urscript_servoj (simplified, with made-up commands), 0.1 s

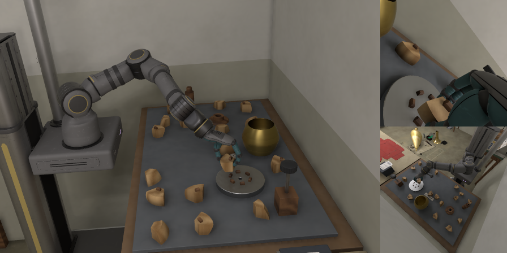R joints 153 -70 100 101 116 47 -68, 561 -249 83, 17 -12 -98, 89 -42 20, 30, tips 12 15 105, 18 58 105, 3 58 105. Torso joints 460. Base. Camera 426 -1177 694, 2 89 -46, 100 -5 -5
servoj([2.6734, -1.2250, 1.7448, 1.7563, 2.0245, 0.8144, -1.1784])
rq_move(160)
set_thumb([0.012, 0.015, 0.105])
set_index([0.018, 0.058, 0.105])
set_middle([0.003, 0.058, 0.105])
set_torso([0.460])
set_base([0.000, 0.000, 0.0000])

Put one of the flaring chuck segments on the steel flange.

servoj([2.6754, -1.2349, 1.7560, 1.7585, 2.0439, 0.8095, -1.1911])
rq_move(207)
set_thumb([0.013, 0.027, 0.103])
set_index([0.017, 0.050, 0.104])
set_middle([0.004, 0.054, 0.104])
set_base([0.000, 0.000, 0.0002])
